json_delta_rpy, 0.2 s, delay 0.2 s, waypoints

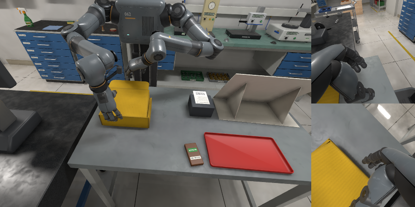R 603 -45 138, -66 1 -75, 74 23 -64, 96, tips 17 -13 122, 29 106 124, 6 107 125, -18 107 121. L 348 8 171, -47 -7 -88, -15 99 0, 50, tips 17 -13 123, 27 -79 125, 6 -80 125, -16 -81 122. Base. Camera 1075 154 584, -75 -3 -66, -7 100 3

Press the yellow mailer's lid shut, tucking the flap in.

{"right": {"position": {"x": -4.0, "y": 9.6, "z": -14.0}, "rotation": {"roll": -3.3, "pitch": 2.5, "yaw": -1.6}, "thumb": {"thumb_x": 0.1, "thumb_y": -0.1, "thumb_z": 0.0}, "index": {"index_x": -0.4, "index_y": 0.3, "index_z": 0.1}, "middle": {"middle_x": 0.0, "middle_y": 0.2, "middle_z": 0.0}, "ring": {"ring_x": -0.2, "ring_y": 0.9, "ring_z": -0.2}}, "left": {"position": {"x": -0.7, "y": 0.5, "z": 0.2}, "rotation": {"roll": 0.0, "pitch": 0.3, "yaw": 0.0}, "grip": 0.53, "thumb": {"thumb_x": 0.4, "thumb_y": 0.5, "thumb_z": 0.7}, "index": {"index_x": -0.2, "index_y": -0.2, "index_z": 0.0}, "middle": {"middle_x": 0.0, "middle_y": 0.0, "middle_z": 0.2}, "ring": {"ring_x": -0.3, "ring_y": 0.2, "ring_z": 0.0}}, "base": {"forward": 0.2, "left": 0.0, "turn_left": -0.1}}
